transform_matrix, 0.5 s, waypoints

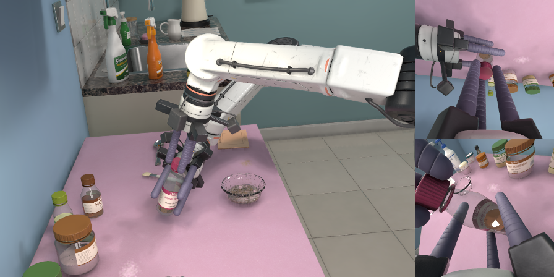R 721 -202 81, 61 71 -34, 79 -51 34, 61. L 694 -206 169, 27 -21 -94, 9 98 -19, 29. Camera 907 662 615, -28 -87 -40, -94 33 -6
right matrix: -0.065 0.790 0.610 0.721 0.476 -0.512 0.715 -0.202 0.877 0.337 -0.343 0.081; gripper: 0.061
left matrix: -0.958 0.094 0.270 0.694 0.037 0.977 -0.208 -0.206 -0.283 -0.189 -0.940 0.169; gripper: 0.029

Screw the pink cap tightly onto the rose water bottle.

right matrix: -0.069 0.799 0.598 0.719 0.478 -0.499 0.723 -0.203 0.876 0.335 -0.347 0.081; gripper: 0.052
left matrix: -0.955 0.109 0.277 0.694 0.054 0.978 -0.199 -0.205 -0.293 -0.175 -0.940 0.168; gripper: 0.019
